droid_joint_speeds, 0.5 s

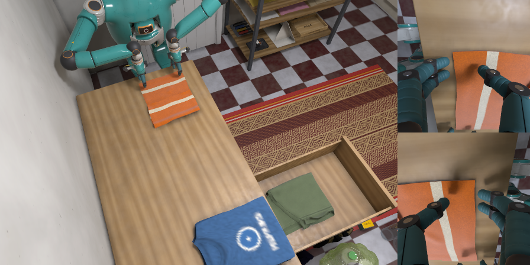R joints 96 59 -73 130 -99 86 94, 376 -114 836, 5 0 -100, -100 2 -5, 45, tips 0 -32 146, 12 30 147, -12 30 147. L joints 130 54 -112 129 -90 57 98, 370 92 836, 4 0 -100, 100 0 4, 44, tips 0 31 146, 12 -30 147, -12 -30 147. Torso joints 409. Base. Camera 1502 -203 2103, -48 17 -86, 38 93 -2

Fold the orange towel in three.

[-0.04, -0.02, -0.02, 0.01, -0.04, -0.01, 0.02, 0.64, 0.000, 0.000, 0.000, 0.000, 0.000, 0.000, 0.000, 0.000, 0.000, -0.05, -0.02, -0.02, 0.00, -0.04, -0.02, 0.02, 0.65, 0.000, 0.000, 0.000, 0.000, 0.000, 0.000, 0.000, 0.000, 0.000, 0.000, 0.000, 0.000, 0.000]
